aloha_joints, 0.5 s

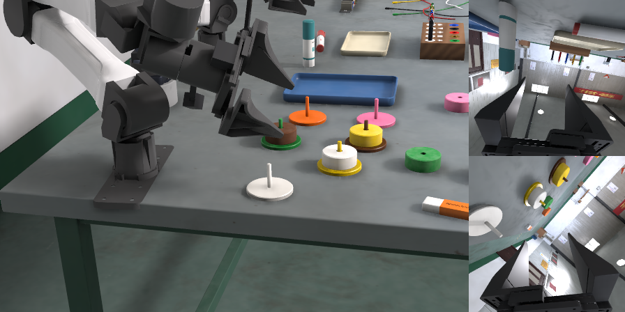R joints -37 -66 165 20 49 21, 277 -308 106, 93 13 -36, 13 78 61, 75. L joints -37 -85 170 23 46 -14, 268 316 108, 96 -15 -22, 16 99 2, 75. Camera 378 -1216 443, -17 90 -41, 99 16 -5
[-0.642, -1.478, 2.960, 0.402, 0.796, -0.241, 1.00, -0.650, -1.158, 2.883, 0.341, 0.847, 0.375, 1.00]

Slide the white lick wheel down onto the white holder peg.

[-0.642, -1.478, 2.960, 0.402, 0.796, -0.241, 1.00, -0.364, -0.908, 2.712, 0.423, 1.136, 0.273, 1.00]
